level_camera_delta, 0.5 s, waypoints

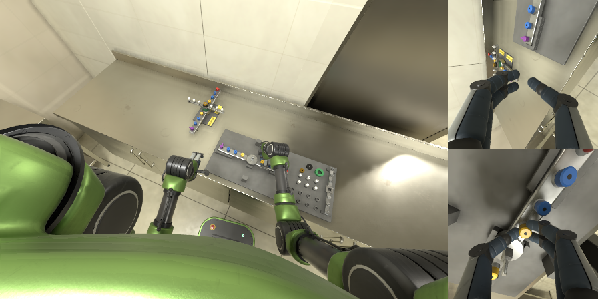R 224 874 396, 2 100 -7, 27 -7 -96, 10, tips 0 -13 143, 12 13 145, -12 14 146. L -124 729 340, 19 64 74, -16 77 -62, 13, tips 0 16 145, 12 -14 146, -12 -14 146. Base. Camera 941, 0 88 48, 100 0 0

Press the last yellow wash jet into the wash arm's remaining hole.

R500496499500500500505t500497500i500503500m500502500 L500500501500500500501t500500500i500500500m500500500 B500500500
